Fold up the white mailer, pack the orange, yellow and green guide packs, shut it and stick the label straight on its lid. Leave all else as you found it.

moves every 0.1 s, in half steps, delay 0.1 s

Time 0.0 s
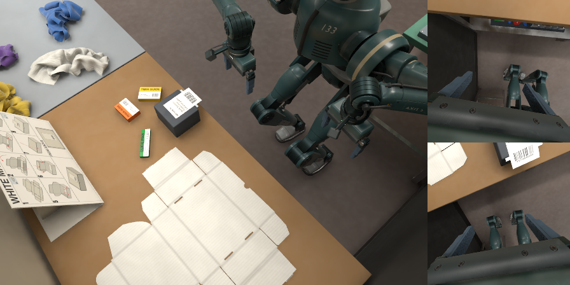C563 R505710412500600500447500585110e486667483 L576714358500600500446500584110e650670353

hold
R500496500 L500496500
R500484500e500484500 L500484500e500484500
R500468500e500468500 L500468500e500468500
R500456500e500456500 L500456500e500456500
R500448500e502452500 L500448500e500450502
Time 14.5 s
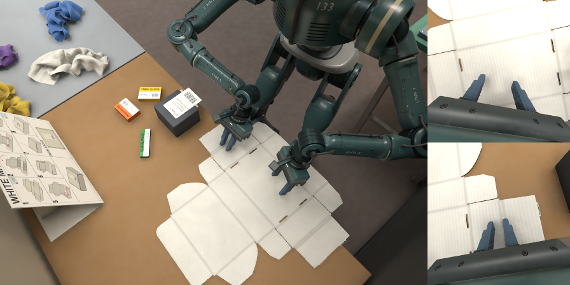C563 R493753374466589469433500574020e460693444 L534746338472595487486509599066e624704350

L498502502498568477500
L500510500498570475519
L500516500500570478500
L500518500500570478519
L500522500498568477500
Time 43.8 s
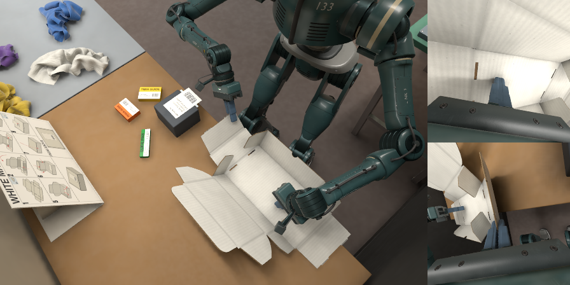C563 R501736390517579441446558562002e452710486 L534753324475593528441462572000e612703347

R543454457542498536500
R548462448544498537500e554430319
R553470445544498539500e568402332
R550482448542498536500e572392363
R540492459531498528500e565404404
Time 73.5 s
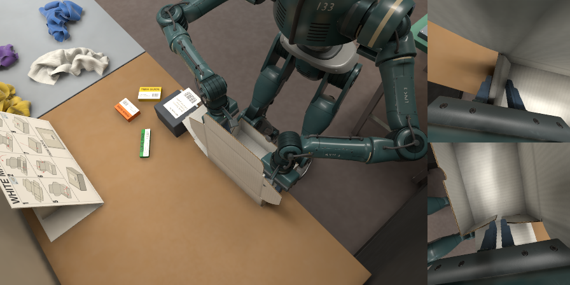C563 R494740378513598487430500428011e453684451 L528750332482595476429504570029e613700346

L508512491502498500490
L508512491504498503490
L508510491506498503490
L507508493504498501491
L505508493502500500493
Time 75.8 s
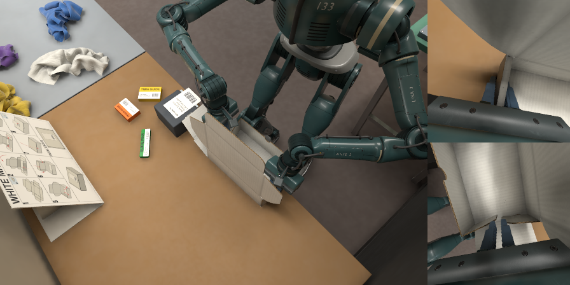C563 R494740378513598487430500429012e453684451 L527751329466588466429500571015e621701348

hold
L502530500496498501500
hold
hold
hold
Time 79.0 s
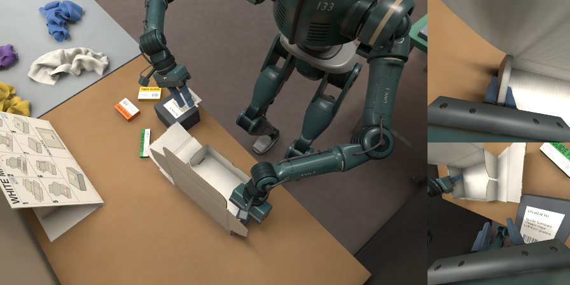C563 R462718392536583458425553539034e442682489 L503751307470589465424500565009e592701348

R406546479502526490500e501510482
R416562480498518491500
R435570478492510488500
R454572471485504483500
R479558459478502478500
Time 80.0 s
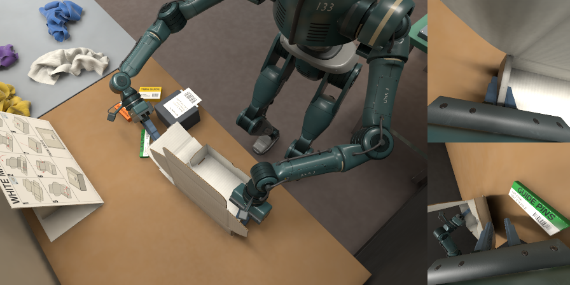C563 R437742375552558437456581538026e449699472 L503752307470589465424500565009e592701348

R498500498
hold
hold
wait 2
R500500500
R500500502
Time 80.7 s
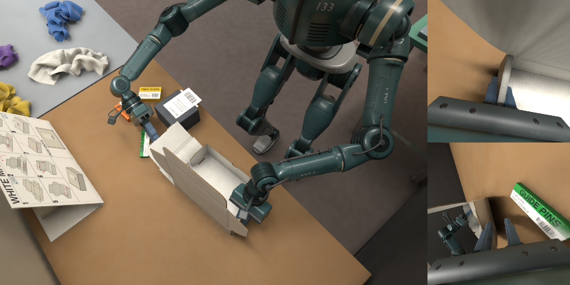C563 R438742373553556436458583537026e450700470 L503751307470589465424500565009e592701348

hold
hold
hold
R505490493
R511480486500500500517
R518472479
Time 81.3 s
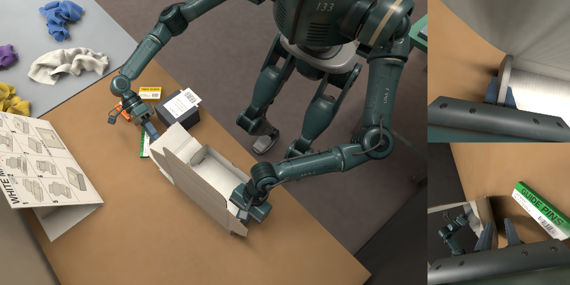C563 R438741373553556436458583537026e450700470 L503751307470589465424500565009e592701348

R523470476500500500530
R529470473500500502500
R536474470502500502526e497484495
R541480465503502505500
R544486459503502505500
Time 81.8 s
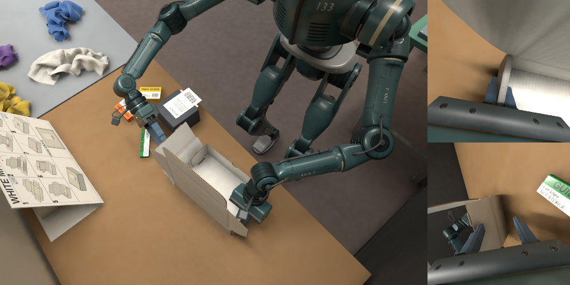C563 R446734366552557436457582538067e449697469 L503751307470589465424500565009e592701348

R546494458503502507500
R548502458505502507500
R548508460505502507500
R546510458503502507500
R542516461506502509500
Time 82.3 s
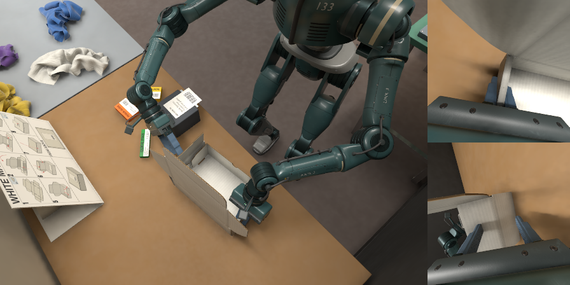C563 R458733355547562437453578541071e450696463 L503751307470589465424500565009e592701348

R537522466510502514494
R530528471514502521500
R522532478520502526500e510468459
R513530482524502533500
R504528489529504540491
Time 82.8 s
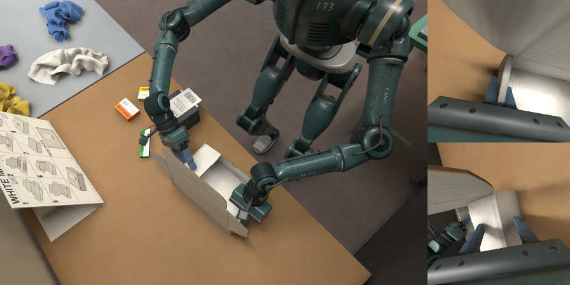C563 R466739348534576444441563551065e453692454 L503752307470589465424500565009e592701348

R499528492530504544500
R493530495530504546492
R493532495530502544500
R493534497531502542494
R488536500531502542500
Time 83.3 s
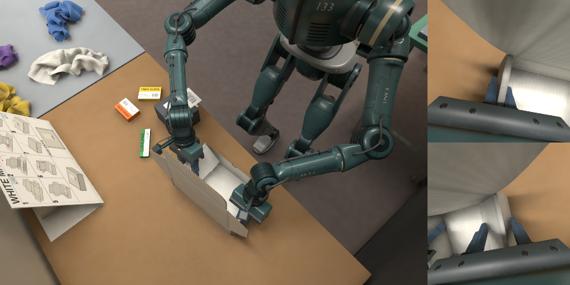C563 R465745346498594467426521564045e460682440 L504752307471589465424500565009e592701348

R487536502527500540490 L496508497495502505500
R487526504516500525492
R491518504504500509490
R493516505500500498500
R493508505499500496479
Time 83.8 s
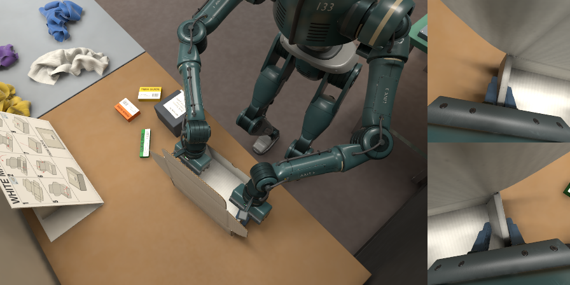C563 R463751347476595481425494565033e471682430 L503752307470589465424500565009e592701348

R493508505498500498500
R493508505498500498490
R495506505499500496491e491496506
R495504505497500495492
R495504503499500496494
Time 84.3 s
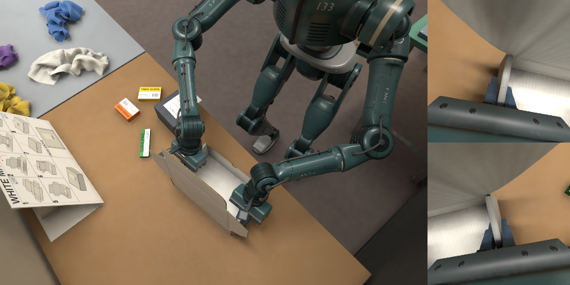C563 R461751348482596477424502565011e467682433 L503752307470589465424500565009e592701348

R498504502498500498495
R498502502498500498495
R498504502499500496495
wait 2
R498504500499500496504
R498508500496500497500
R496514497496500499500
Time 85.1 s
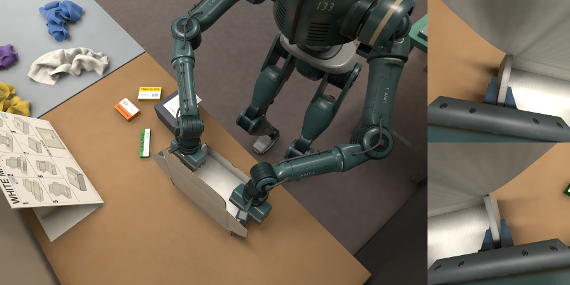C563 R461751348482596477424501566010e466681434 L503752307470589465424500565009e592701348

R496520497495500503500
R495528495495500507500
R493534495495500507500
R493536493488500508500
R491536492486502512500
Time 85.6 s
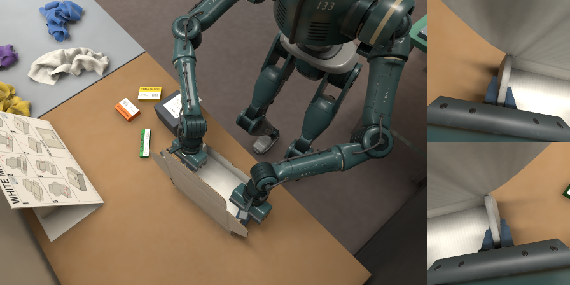C563 R460751348476593473424499565010e466682434 L503752307470589465424500565009e592701348

R493536495484502511500
R494534497486502510510
R498534500493502505506
R500534500498500502500
hold
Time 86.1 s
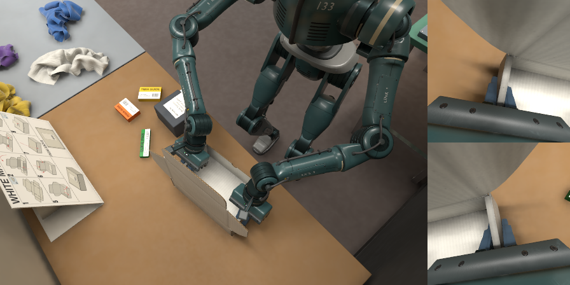C563 R459752346469588464424500565016e464682436 L503752307470589465424500565009e592701348

R498528502
hold
hold
R498528502
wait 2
R498510502497502504510 L497506495
R499488504497502504514e490484508
R504452509e481464513 L499504496
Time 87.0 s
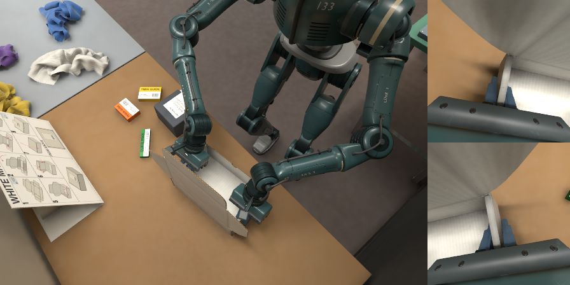C563 R459752346469588465424500565019e464682436 L503752307470589465424500565009e592701348

R512418514e473452524
R515402527e471442527
R515406541 L501506496
R509418563500502500500 L508506510497498504500
R505438584501508496510 L516506525497496504500
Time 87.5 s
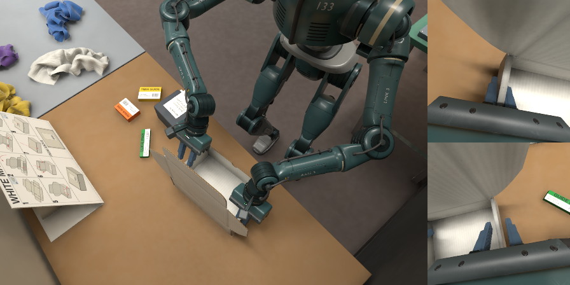C563 R462733352468587463425500566030e457670442 L503751307469588465425500566009e593701348

R495460603502530490500 L523506541498494502500
R488478610501550486517e468480565 L526508548498494502500e537508497
R470486606501562484500e472484564 L528508548498496502500
R451488599501564482509e473494566 L528508548498496502500
R433488589502564480500e475500571 L526508546498496502500
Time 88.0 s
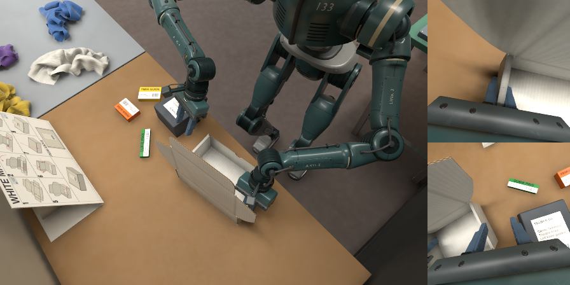C563 R460722378465590473448505586049e447663460 L509751317470588463422500562009e600702347

R420492581502564480509e479502567 L521508539498496502517
R408496570502564480500e485502558 L514508521
R399502561501564482511 L507508507498498502500
R397510552501564482500
R396520544502564480500 L504504501
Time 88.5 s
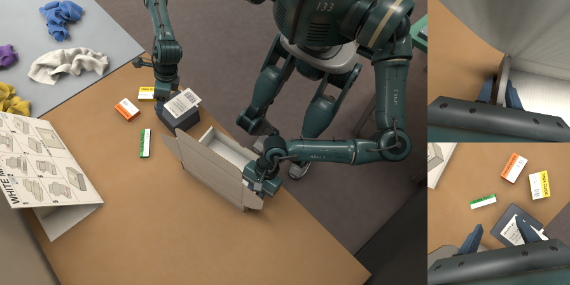C563 R438720398471596493506509599075e442663476 L513751325471588461420500560026e604703347

R398530534502562480500 L506480503
R401542528501560482500 L509452506
R415548521501556484500e505518472 L513424508e507488495
R432548514500546488500 L519416510e515468486
R460532505501528494500 L535420500
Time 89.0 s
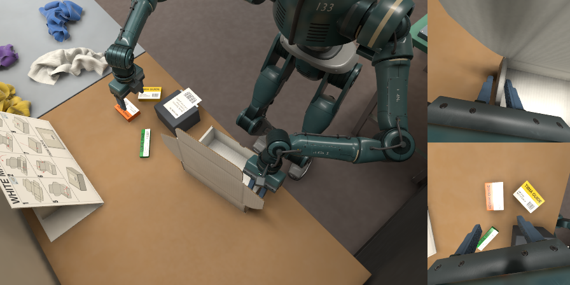C563 R413729408489599506559502581077e442669475 L514742326471587461420500560026e606701346

L555432490
L577454480
L593472470
R500500500 L600482466
L600484466
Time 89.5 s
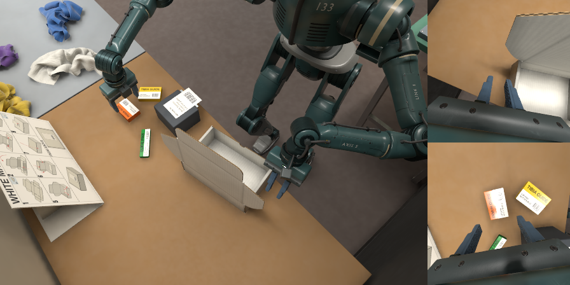C563 R408733408492599507569500573077e443671472 L531727323471587461420500560026e621693344

L591486468
L576488471
L546494484
hold
hold
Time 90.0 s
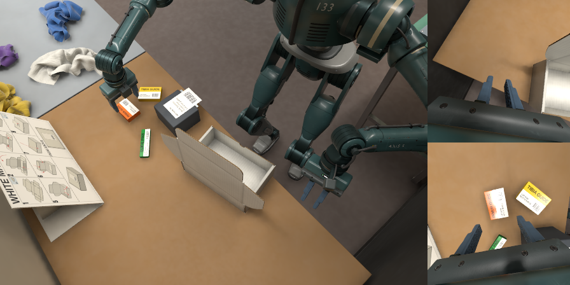C563 R408733408492599507569500573077e443671472 L552723315471587461420500560026e641686350

hold
R500522500
R498546502500502500500
R495560503
R495560503500502500500
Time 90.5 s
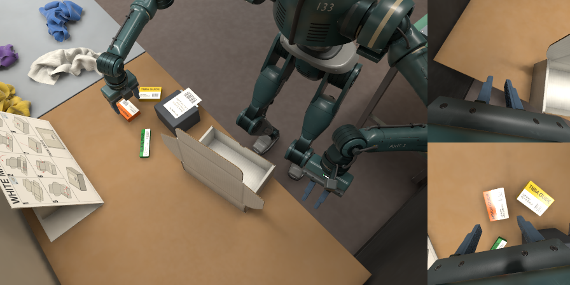C563 R407737409492599507569500572077e443673472 L552723315471587461420500560026e641686350

R497554504500502500500
R498548502
R498540502
R500532502
R500518500
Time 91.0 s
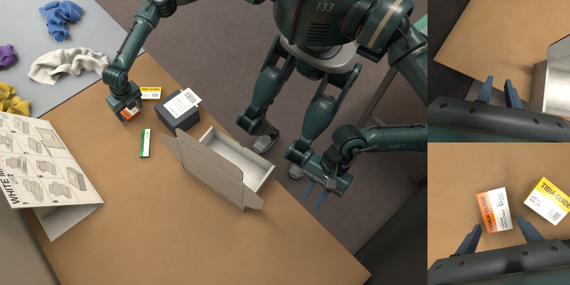C563 R407751409493599508570500571077e444679470 L552723315471587461420500560026e641686349

hold
hold
R500500502500500500475
hold
hold
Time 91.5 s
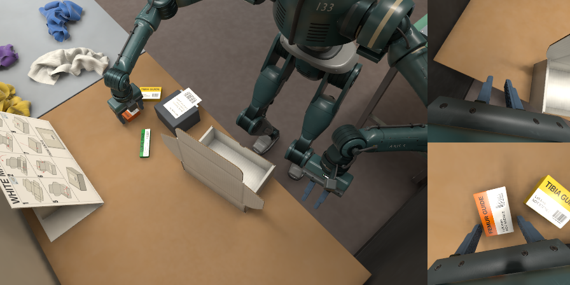C563 R407753409492599508570500572074e444681470 L552723315471587461420500560026e641686349

hold
hold
hold
R500496500500500500496
R500478498
R500456498e495474503
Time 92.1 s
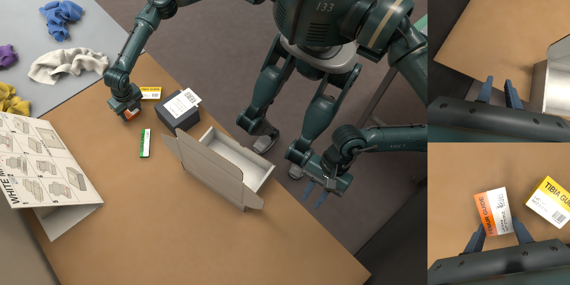C563 R407753409493599508570500572055e444680470 L552723315471587461420500560026e641686349

R502438498
R502432498
R502436498
R502446498
R500468500
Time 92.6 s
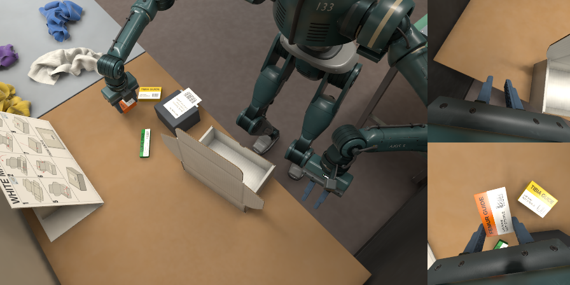C563 R407736409492599507570500571055e443672472 L552723315471587461420500560026e641686350

hold
R500500500
hold
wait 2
R518468503500482500500
R538436505500462500500
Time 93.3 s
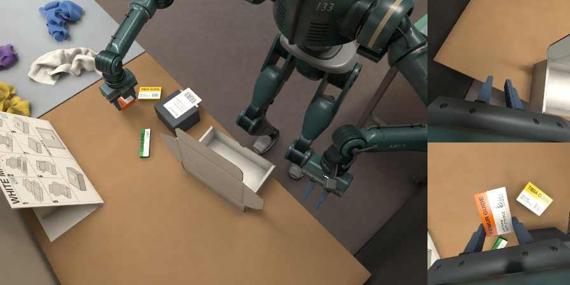C563 R407734409493599508570500571055e443672472 L552723315471587461420500560026e641686350

R564418498500448500500e495460536
R586426487502442498500e498462520 Le502492498
R600440478504442499500e502468502
R607454469502446498500 L500498498
R613470460500448500500
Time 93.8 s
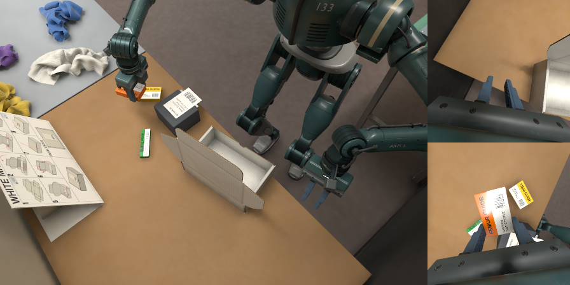C563 R425717407490599504532499595055e442663478 L552723315471587461420500560026e642685349

R612482454500452500500
R611492447500452498500
R610498445500454498500e518490438
R608508443500454498500
R605514438500452500500
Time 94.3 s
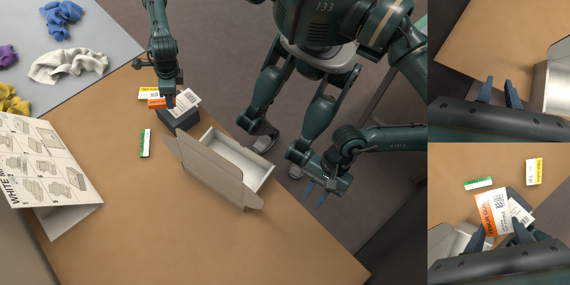C563 R454713394490599500488499599055e445661468 L552723315471587461420500560026e642685349

R600522431500450500500
R591530425498448500500
R580542419498444498500e545516421
R564552418498442500500
R541566422498446500500
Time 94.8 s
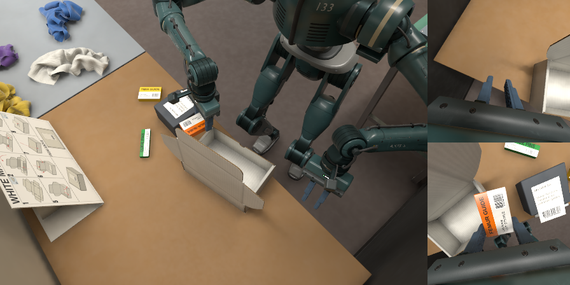C563 R479719376491600495443499582055e454664447 L552723315471587461420500560026e641685349

R517578432498454500500
R498588455498472500500
R490592476
R490586488498498502500
R493572495e509532496
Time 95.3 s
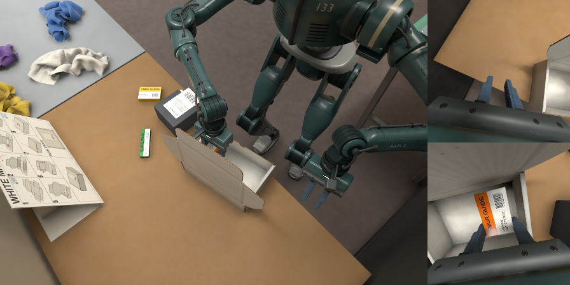C563 R484740361494600492420500559055e463676435 L552723315471587461420500560026e641685349

R496552497e506518499
R496532499500500500510
R500516500
hold
hold
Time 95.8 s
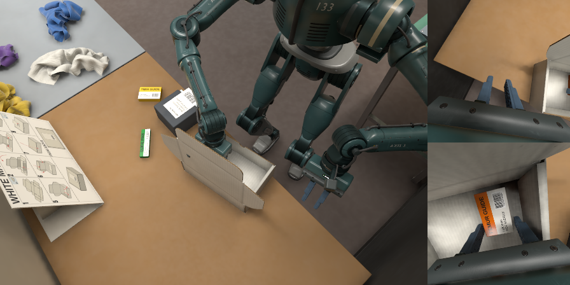C563 R484753360494599492419500559065e465681434 L552723315471587461420500560026e642685349

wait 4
L502498500
hold
hold
hold
R502468502
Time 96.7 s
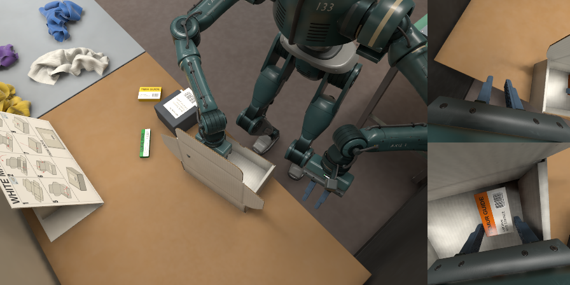C563 R483752360494599492419500559065e465681434 L552723315471587461420500560026e642685349

R503432507
R500404510
R495398517500494500500
R473406534498474498500e457452545
R451422554497454495500e444458571
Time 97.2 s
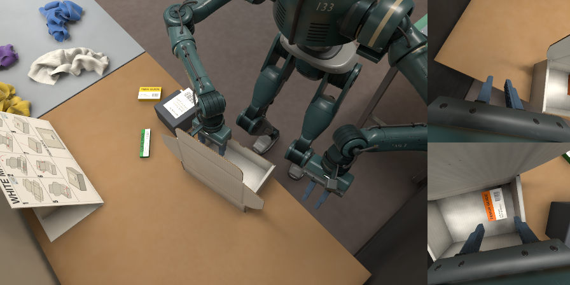C563 R483732363494599491417500556065e461673437 L552723315471587461420500560026e642685349

R430440570495440495500
R423454577495432495505
R420466579495430495500
R423476577495432495500
R425488578493432497500e469506592
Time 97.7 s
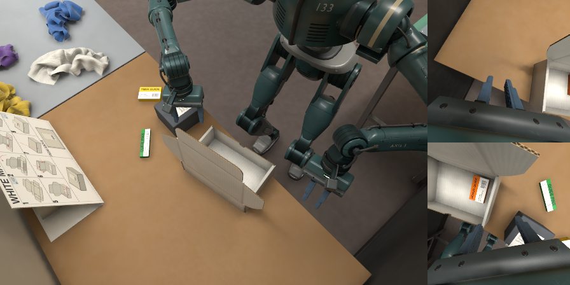C563 R464719382506599486400506503070e447667460 L552723315471587461420500560026e642685349

R423494577493430497507e480504588 Le502504502
R422502579492430499500e483508578
R425510578494430499500e489516569
R427514576494430499500e495512562
R427522576494430499500e498512555
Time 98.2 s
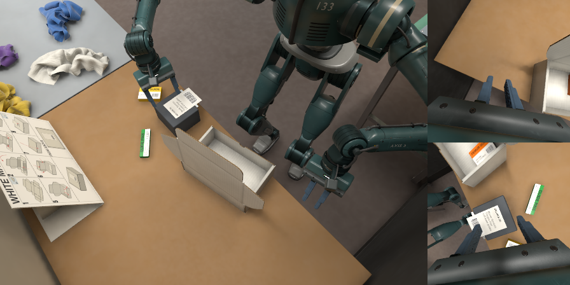C563 R445719402518598487418507443077e441670483 L552723315471587461420500560026e642685350

R429528574492432499500e499510547
R431534575494432501500
R432538573494430501500
R434540569494430501500
R439542564494438501500
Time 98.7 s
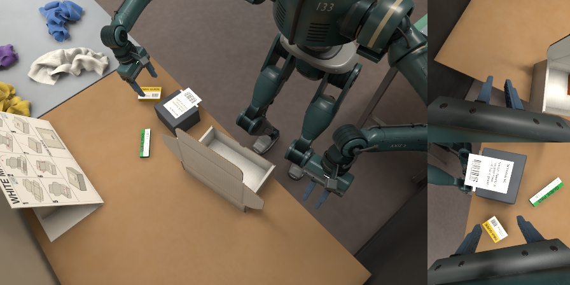C563 R426727422525597494467503406077e441673494 L552723315471587461420500560026e642686350

R451536554496448501500
R472522531498468502500
hold
hold
hold
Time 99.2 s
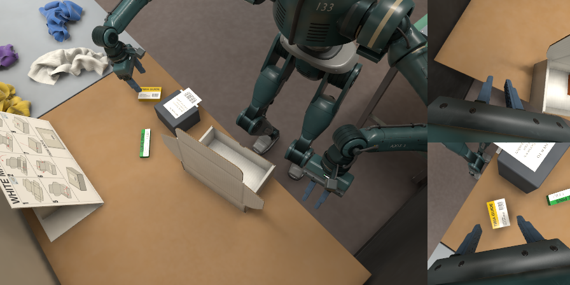C563 R418733432526597500497500400077e441676496 L552723315471587461420500560026e642686350

hold
hold
R500498498
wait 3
R504522501
R507544503
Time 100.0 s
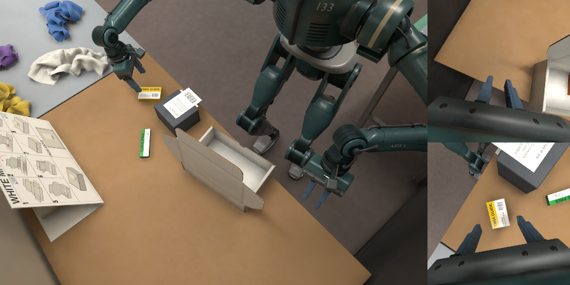C563 R418733431526597500497500400077e441676496 L552723315471587461420500560026e642686350

R509558506
R507560503e503514505
R508556501e504512503
R508546499e501512496
R508538499
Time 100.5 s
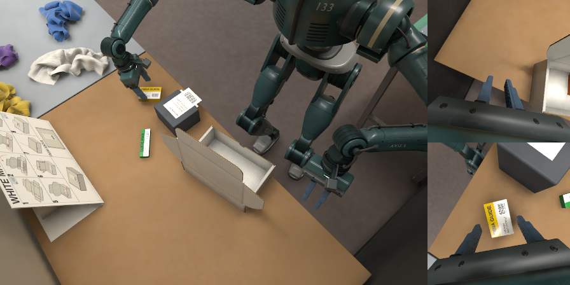C563 R420747432526597500497500400077e442680496 L552723315471587461420500560026e642686350

R506530499
R504518501
hold
hold
R498500500500500500475
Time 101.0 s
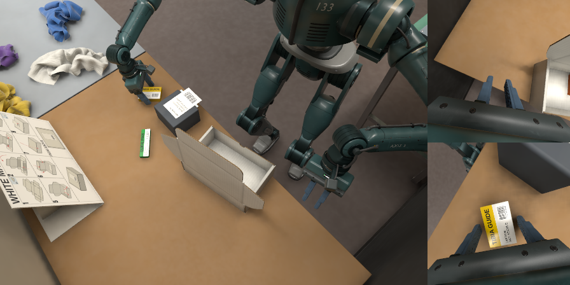C563 R421753432526597500497500400077e442682496 L552723315471587461420500560026e642686350

hold
R500500500
hold
hold
hold
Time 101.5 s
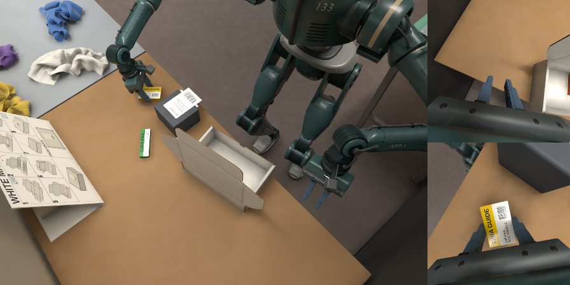C563 R421753432526597500497500400055e442682496 L552723315471587461420500560026e642686350

R500496500
R498478502
R496456501
R494440499
R494434499
R496436499
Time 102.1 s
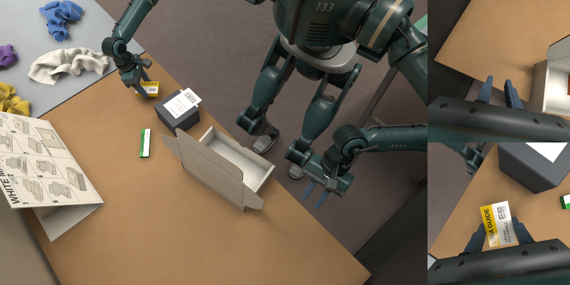C563 R420743432526597499497500400055e442679497 L552723315471587461420500560026e642686350

R496446501
R498468502
hold
hold
hold
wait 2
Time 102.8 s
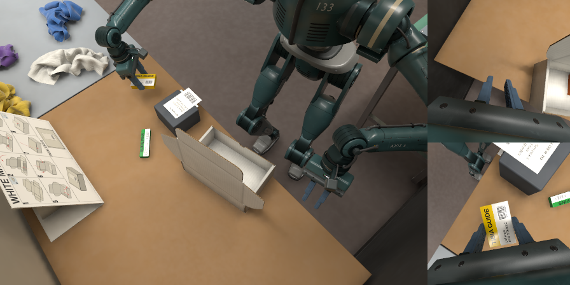C563 R420734432526597500497500400055e442676498 L552723315471587461420500560026e642686350

R500502500
hold
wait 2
R513468484500520500500
R527438464498542500500e499474506
R547422446498556500500
